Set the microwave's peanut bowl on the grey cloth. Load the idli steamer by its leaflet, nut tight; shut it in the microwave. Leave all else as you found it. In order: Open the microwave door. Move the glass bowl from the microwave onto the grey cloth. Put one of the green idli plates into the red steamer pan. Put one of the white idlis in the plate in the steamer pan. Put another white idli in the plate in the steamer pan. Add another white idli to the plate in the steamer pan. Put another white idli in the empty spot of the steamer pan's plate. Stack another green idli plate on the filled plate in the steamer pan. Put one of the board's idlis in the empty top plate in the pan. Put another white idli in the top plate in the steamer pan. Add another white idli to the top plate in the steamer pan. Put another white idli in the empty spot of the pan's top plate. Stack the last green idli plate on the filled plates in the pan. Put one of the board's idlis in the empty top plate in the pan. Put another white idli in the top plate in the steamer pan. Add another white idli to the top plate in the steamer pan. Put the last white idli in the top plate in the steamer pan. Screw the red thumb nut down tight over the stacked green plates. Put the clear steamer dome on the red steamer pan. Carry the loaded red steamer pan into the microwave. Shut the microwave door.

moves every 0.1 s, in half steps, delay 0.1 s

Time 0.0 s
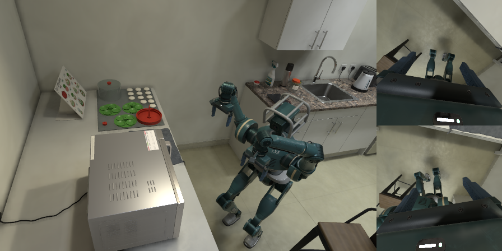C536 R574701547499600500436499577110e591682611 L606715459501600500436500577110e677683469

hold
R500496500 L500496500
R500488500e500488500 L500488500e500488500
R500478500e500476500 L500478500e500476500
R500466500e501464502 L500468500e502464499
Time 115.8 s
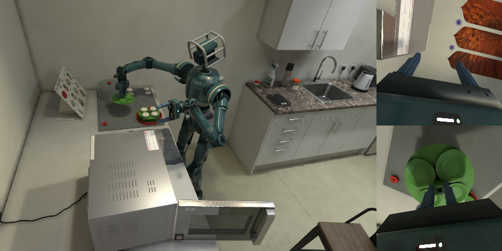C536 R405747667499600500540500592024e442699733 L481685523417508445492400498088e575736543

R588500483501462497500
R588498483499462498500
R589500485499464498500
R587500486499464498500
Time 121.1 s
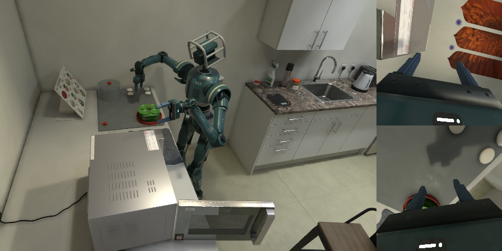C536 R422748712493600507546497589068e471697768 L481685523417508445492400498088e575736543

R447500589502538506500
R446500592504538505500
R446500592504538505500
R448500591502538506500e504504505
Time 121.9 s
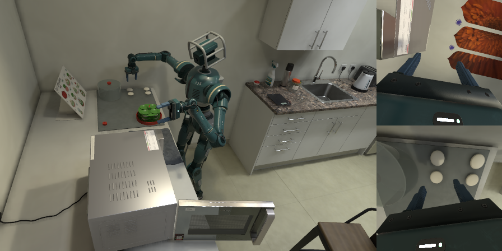C536 R402749748493599514585498553068e474697771 L481685524417508445491400498088e575737543

R468566551501520504500
R480588536501510502500
R490596519
R498564507
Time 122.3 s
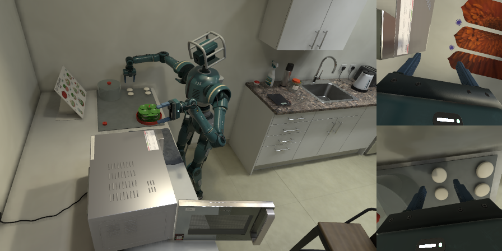C536 R395765759494599516592499539068e470698768 L481685523417508445491400498088e575737543

R501524502
hold
hold
hold
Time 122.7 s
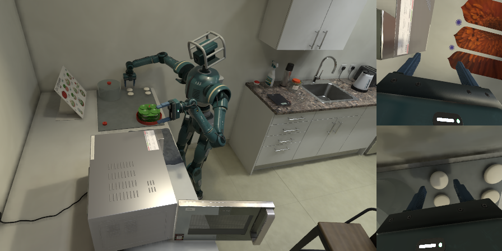C536 R395771760494598516592500539068e469699768 L481685523417508445492400498088e575737543

R498528501
R496556501
R497560503
R496544506
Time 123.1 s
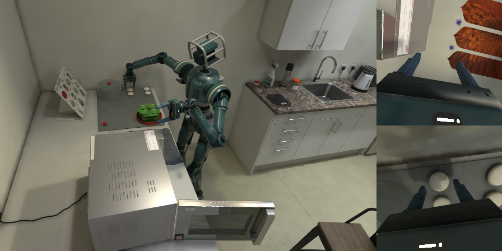C536 R395779760494598516592500539068e467700766 L481685523417508445492400498088e575737543

R500522504
R500506500
hold
R500500500500500500483
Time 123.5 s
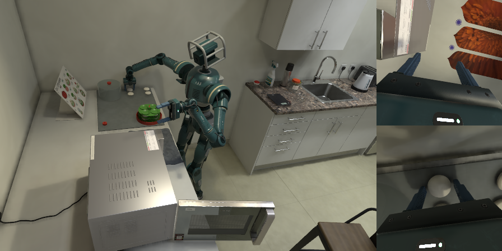C536 R394783760493598516592500539068e466701765 L481685523417508445492400498088e575737543

hold
hold
hold
R500492500
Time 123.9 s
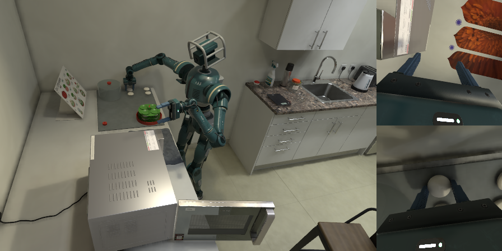C536 R394783760493598516592500539055e466701765 L481685523417508445492400498088e575737543

R499454498
R502410495500500500495
R509392484
R519394471
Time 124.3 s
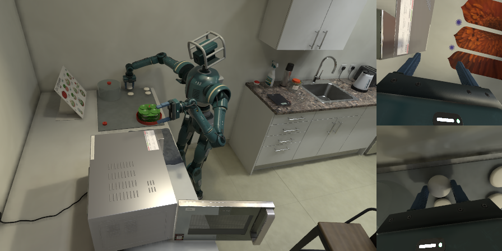C536 R395773760493598516592500539055e469699767 L480685523417508445491400498088e575737543

R531410453500494500500
R542426436500488500500
R550450420499482498500e518502512 Le501500502
R558470411499480498500
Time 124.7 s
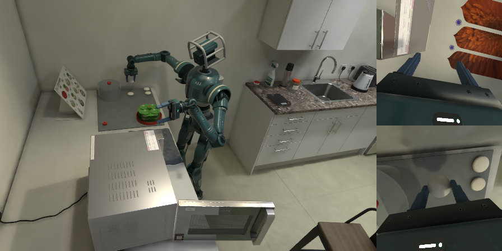C536 R401754751492598516590500543055e474696771 L481685523417508445492400498088e575737543

R562486405499480498500
R564498406499482498500
R564502404497484499500
R564502404497482499500
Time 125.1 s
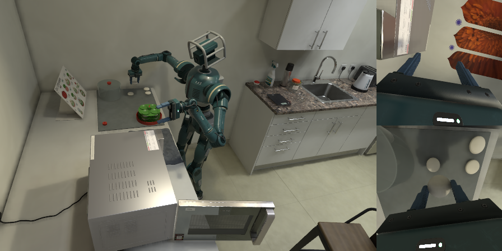C536 R415749729490598515582500557055e475697771 L481685523417508445492400498088e575737543

R564502404499482498500
R564502404499482498500
R564500404499484498500
R564500406499484498500
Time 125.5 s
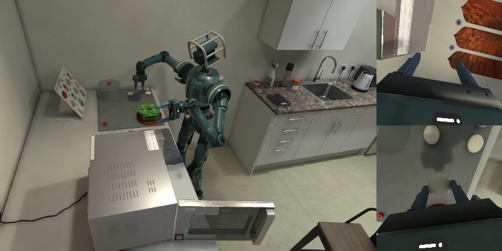C536 R428749709488598513574500567055e468697767 L481685523417508445491400498088e575737543

R562500407500482500500
R562500407500482500500e439504442
R562500407499482498500e436500430
R562500407499482498500e435500420
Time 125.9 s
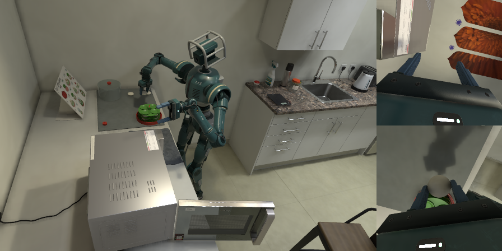C536 R439749691487598512567500575055e459699758 L481685523417508445491400498088e575736543

R562502407499484498500e437504404
R562500407500484500500e440504397
R564498406498482501500e449502385
R563502409498482501500
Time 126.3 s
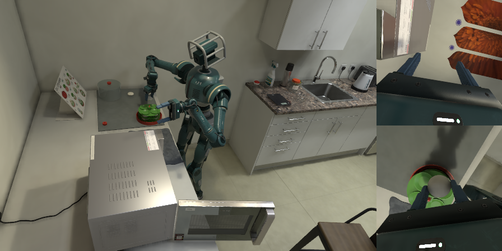C536 R454750668485598510555500583055e442699732 L480685523417508445491400498088e575737543

R556518418499486498500
R545532433499488498500
R526526462
hold
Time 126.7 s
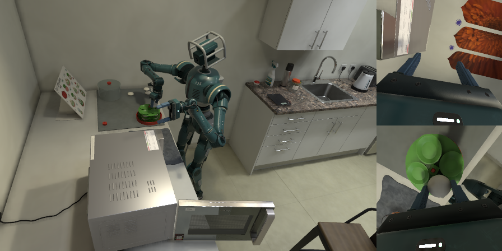C536 R464754652485598509547500589055e438702713 L481685523417508445491400498088e575737543

R500500500
hold
hold
R500522500500498500500
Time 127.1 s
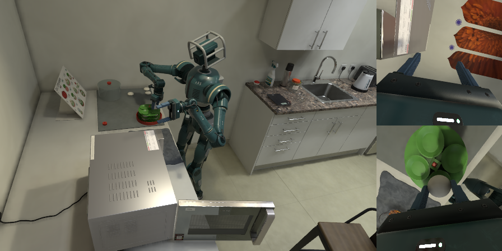C536 R465754652485599508547500588055e438702713 L481685524417508445492400498088e575737543

R500542500
R500542500
R500526500500500500510
R500514500
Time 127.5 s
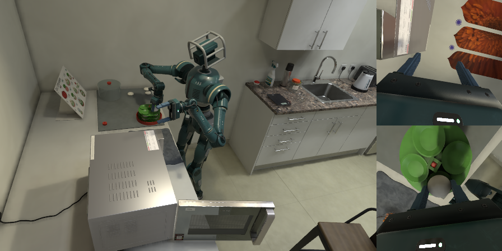C536 R465761652485598508546500589055e438706713 L480685523417508445491400498088e575737543

hold
hold
R500492500
R495458508500502500500
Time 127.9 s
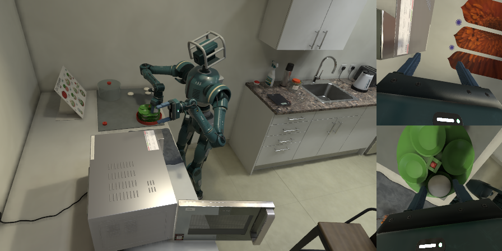C536 R465762652485598508546500589065e438706713 L481685523417508445491400498088e575737543

R488428524500506500503
R471444557500512500500e510464575
R457480588500518500500e527478612
R448498604500520500500
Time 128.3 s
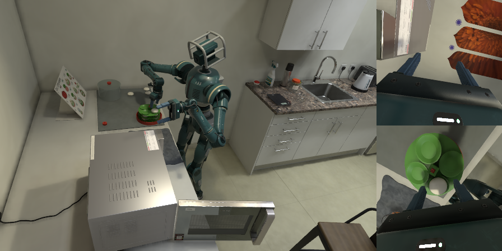C536 R460751660485599509551500586068e441700728 L481685523417508445492400498088e575736543

R451502605500520500500
R455500604502520499500
R458500607502522499500
R461500610500522500500
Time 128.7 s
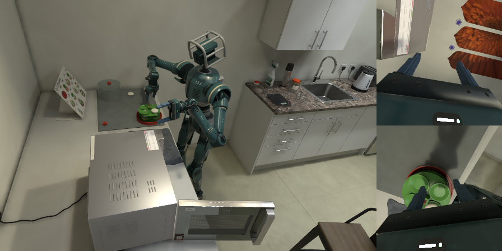C536 R452752680487599510562500578068e451699748 L481685523417508445492400498088e575737543

R466500612501522502500
R471500612503522501500
R475500611501520502500e600492568
R475500613500520500500e600498558
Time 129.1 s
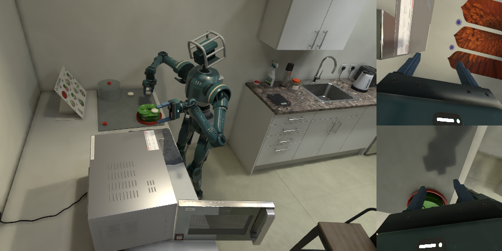C536 R444752706489599513575500566068e477696772 L481685523417508445492400498088e575737543

R478500614500520500500e597496544
R478500614502522499500e587494535
R480500613503522501500
R477500612501520502500
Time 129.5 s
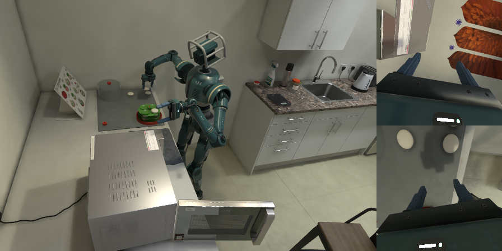C536 R441752728491599514583500555068e492696779 L481685524417508445492400498088e575737543

R477500612500520500500
R477502612500522500500e544500509
R479508611503522501500e532504505
R482528603503520501500
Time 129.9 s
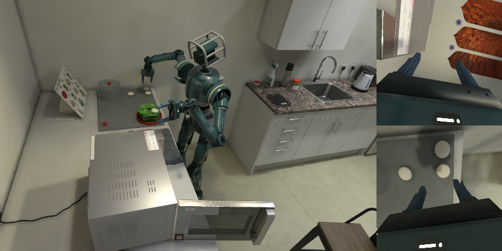C536 R436752755493599515592500540068e506695782 L481685523417508445491400498088e576736543

R484554590502518499500
R489582560
R493594533
R498564511501500502500e491512499
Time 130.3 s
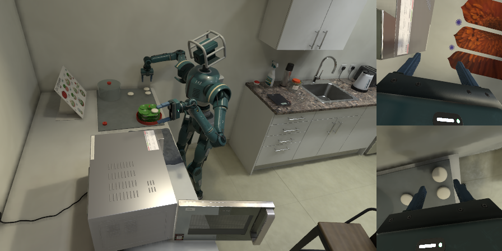C536 R433766771496599516595499531068e505695782 L481685524417508445492400498088e576736543

R501524502e500508500
R501502497
hold
hold
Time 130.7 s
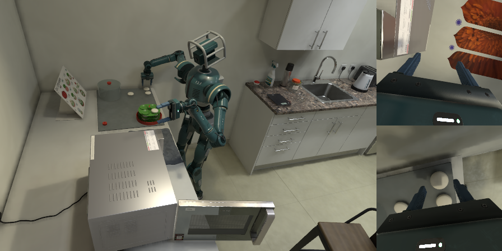C536 R433771772495598517595500530068e505696782 L481685523417508445492400498088e575736543

hold
R497530499
R496556501
R497558503
R500542504
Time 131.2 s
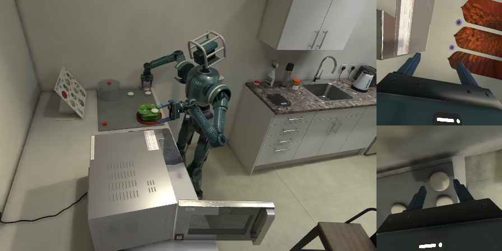C536 R432779772495598516595500531068e502696781 L481685523417508445491400498088e575737543

R501522502
R501508502
hold
R500500500500500500483
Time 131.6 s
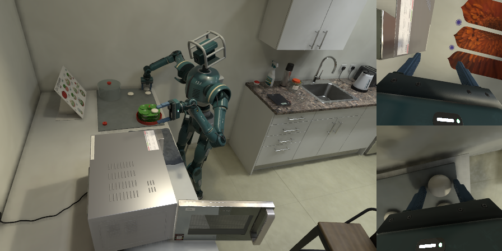C536 R432783773495598517595500530068e501697781 L481685523417508445492400498088e575737543

hold
hold
hold
R500492500
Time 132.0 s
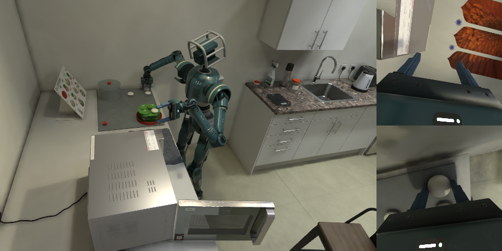C536 R432783773495598517595500530055e501697781 L481685523417508445491400498088e575737543

R499454498500500500494e518502502
R500414494e529496504
R502396478e525494503 Le502498499
R504402460e511494500
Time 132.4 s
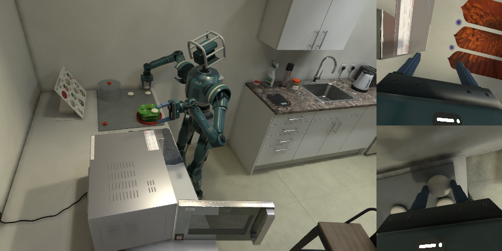C536 R432771772494598516595500530054e505696782 L481685523417508445492400498088e576736543

R505422436499490498500
R507442414499478498500
R509466398500474500500
R512484392500474500500
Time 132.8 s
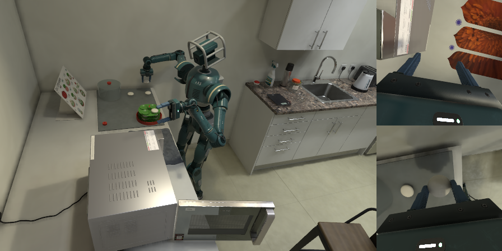C536 R434755757493598516592500540054e503695781 L481685523417508445491400498088e575736543

R511496391499476498500
R511500391499478498500e442510488
R513500390498478501500
R511500391498476501500
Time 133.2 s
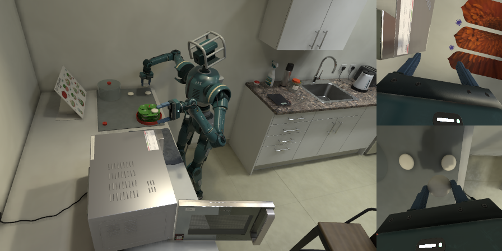C536 R435754736491598515585499553054e494695779 L481685523417508445491400498088e575736543

R513500390499476498500
R510500389499478498500
R510500389500478500500
R513500390498478501500
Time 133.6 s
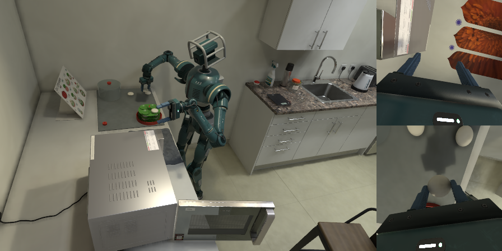C536 R438754710489598513573499568054e472697769 L481685523417508445491400498088e576736543

R513500390498478501500
R511500391500476500500
R511500391500476500500e419506409
R511500391500478500500e428504404
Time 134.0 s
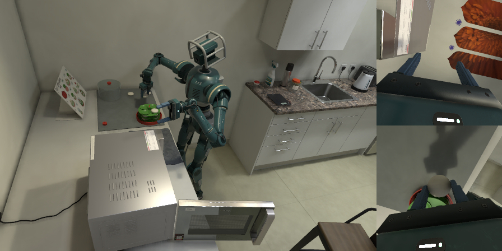C536 R440754689486598511562500579054e458699757 L481685524417508445491400498088e575736543

R511500391498478501500e438504397
R511502397497478499500e451502401
R507500435e473500442
R504500477500496500500
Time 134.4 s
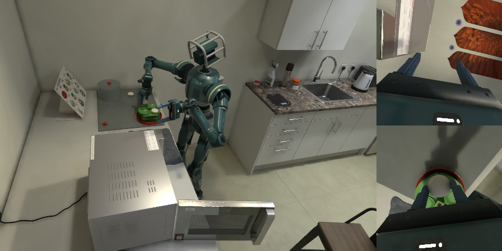C536 R441754666485598509548500588054e444700736 L481685523417508445492400498088e576736543

hold
hold
hold
hold
